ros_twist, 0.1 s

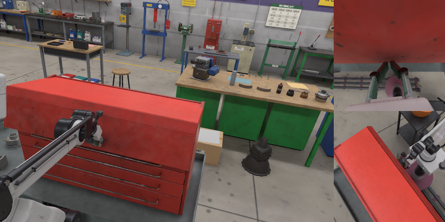R 431 51 1292, 52 6 -85, 12 -99 0, 8. Camera -439 -451 2002, 87 17 -46, 24 -97 9

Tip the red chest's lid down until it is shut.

twist: {linear: {x: -0.129, y: 0.008, z: 0.064}, angular: {x: -0.04, y: 0.38, z: 0.10}}
gripper: {position: 0.047}
